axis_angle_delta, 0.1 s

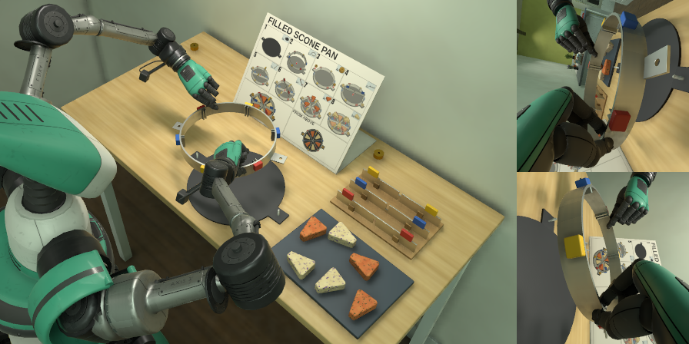R 508 51 989, 61 2 -79, 23 95 21, 0, tips 15 42 124, 16 53 125, 6 45 63, -10 43 56, -22 42 51. L 566 301 986, 54 -29 -79, 22 95 -21, 0, tips 14 -41 124, 16 -53 125, 6 -45 63, -10 -43 56, -22 -42 51. Base. Camera 52 -746 2002, 36 56 -75, 85 -52 1

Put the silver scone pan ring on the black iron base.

right position: -4.0 -2.7 -1.2; rotation: 0.04 0.06 -1.00 7.0; gripper: 0.0; thumb: 0.4 2.0 -0.8; index: 0.5 -2.2 -1.1; middle: 0.0 0.0 0.0; ring: 0.0 0.0 0.0; little: 0.0 0.0 0.0
left position: -0.9 -3.8 -1.1; rotation: -0.06 0.04 -1.00 7.5; gripper: 0.0; thumb: 0.7 -1.9 -0.8; index: 0.5 2.2 -1.1; middle: 0.0 0.1 0.1; ring: 0.0 0.0 0.0; little: 0.0 0.0 0.0
base: 0.0 0.0 0.0
